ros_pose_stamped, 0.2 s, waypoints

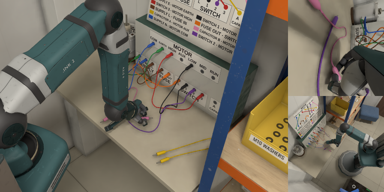R 528 -193 804, 17 -56 -81, 95 30 0, 0, tips 17 35 105, 19 56 106, 7 44 70. Base. Camera -258 -393 1717, 69 19 -70, 27 -96 1
pose: {position: {x: 0.5284, y: -0.1926, z: 0.8038}, orientation: {x: 0.562, y: 0.768, z: -0.184, w: 0.247}}
gripper: {position: 0.0000}
thumb: {thumb_x: 0.0173, thumb_y: 0.0352, thumb_z: 0.1048}
index: {index_x: 0.0188, index_y: 0.0564, index_z: 0.1062}
middle: {middle_x: 0.0066, middle_y: 0.0436, middle_z: 0.0696}
base: {forward: 0.0000, left: 0.0000, turn_left: 0.000}

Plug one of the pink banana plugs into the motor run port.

pose: {position: {x: 0.5285, y: -0.1925, z: 0.8156}, orientation: {x: 0.561, y: 0.769, z: -0.183, w: 0.247}}
thumb: {thumb_x: 0.0183, thumb_y: 0.0372, thumb_z: 0.1048}
index: {index_x: 0.0198, index_y: 0.0544, index_z: 0.1062}
middle: {middle_x: 0.0066, middle_y: 0.0436, middle_z: 0.0666}
base: {forward: 0.0001, left: 0.0000, turn_left: 0.000}
